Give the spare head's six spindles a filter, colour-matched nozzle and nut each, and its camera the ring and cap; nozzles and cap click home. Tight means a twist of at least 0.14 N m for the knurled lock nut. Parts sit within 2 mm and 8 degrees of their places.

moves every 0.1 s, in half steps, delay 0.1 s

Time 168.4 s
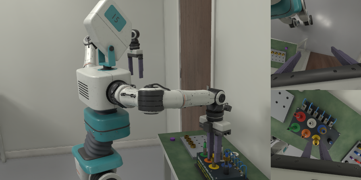C514 R573640503500600500536500407026e509562465 L498582683500600500455500589128e426525704

R504500500500610498500
R504500500498610498500
R504500498500612500500e502506500
R504500498500612500500
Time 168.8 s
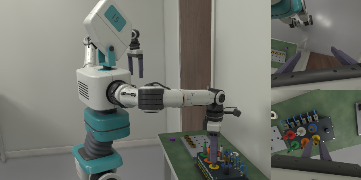C514 R573640503500600500456500410026e509561465 L498582683500600500455500589128e426525704

R504500498498610500500
R504500498498610498500
R504500498498610498500
R502500498498610500500
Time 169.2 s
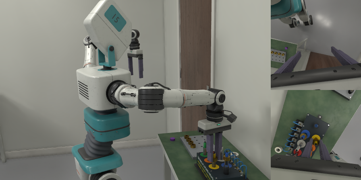C514 R573640503500600500404500472025e509561465 L498582683500600500455500589128e426525704

R502500498500610500500
R502500498500610500500
R502500498498604500510e502504500
R502500498498566500500
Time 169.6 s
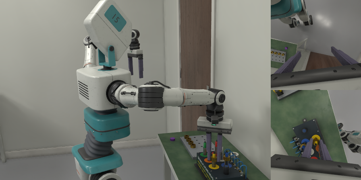C514 R573640503500600500414500551025e509560465 L498582683500600500455500589128e426525704

R502500498500524500500
hold
hold
hold
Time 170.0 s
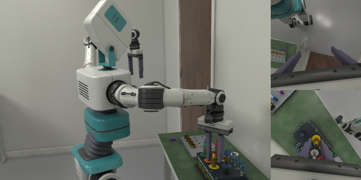C514 R573640502500600500426500567035e509560465 L498582683500600500455500589128e426525704

R500500500500492500500
R500500500500454500500
R500500500500412500500
R498500500500392500500
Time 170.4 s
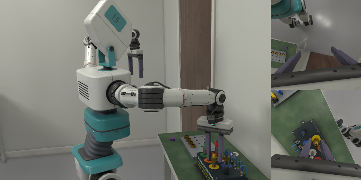C514 R573640502500600500412500547035e509561465 L498582683500600500455500589128e426525704

R498500500500390500500
R500500500500390500500
R500500500500390500500
R500500500500390500500
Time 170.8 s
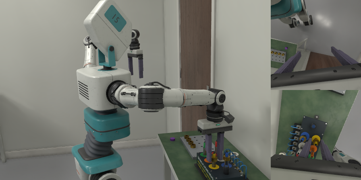C514 R573640502500600500405500467035e509561465 L498582683500600500455500589128e426525704

R500500500500390500500e500510498
R500500502500390500500
R500500500500390500500
R500500500500390500500
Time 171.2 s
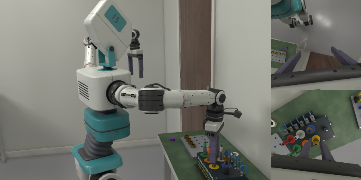C514 R573640503500600500460500408035e509562465 L498582683500600500455500589128e426525704

R500500498500390500500
R500500500500390500500
R500500500500390500500
R500500500500390500500
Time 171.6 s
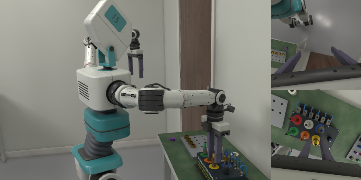C514 R573640503500600500540500408035e509562465 L498582683500600500455500589128e426525704

R500500500500390500500
R500500500500390500500e500510498
R500500500500388500500
R500500500500388500500
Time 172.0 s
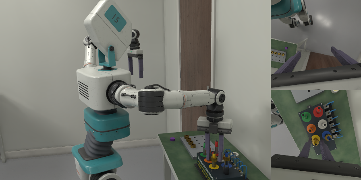C514 R573640503500600500595500468035e509563465 L498582683500600500455500589128e426525704

R500502500500390500500
R500500500500390500500
R500500500500390502500
R500500500500390502500
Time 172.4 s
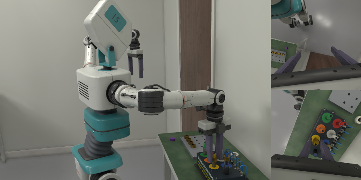C514 R573640502500600500588500548035e509563465 L498582683500600500455500589128e426525704

R500500500500390500500
R500500500500390500500
R500500500500390500500
R500500500500390500500e498506498
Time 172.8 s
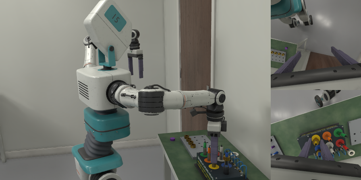C514 R573640503500600500524500597035e509563465 L498582683500600500455500589128e426525704

R500500500500398500500
R500500500500436500500
R500500500500476500500
hold
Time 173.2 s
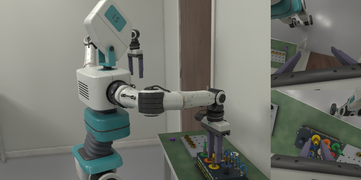C514 R573640502500600500465500594035e509564464 L498582683500600500455500589128e426525704

R500500500500500500481
hold
hold
hold
hold
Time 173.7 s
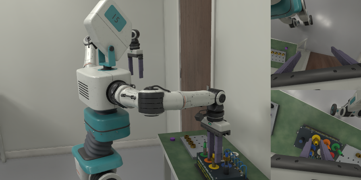C514 R573640503500600500465500594026e509564464 L498582683500600500455500589128e426525704

hold
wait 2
R500500498498546500500
R500500498498594500500
R500500498500610500500
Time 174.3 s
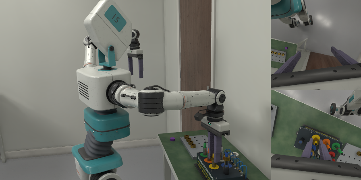C514 R573640503500600500477500597026e509564465 L498582683500600500455500589128e426525704

R500500500500610500500
R500500500500610500500e502506500
R500500500500610500500
R500500500500610500500
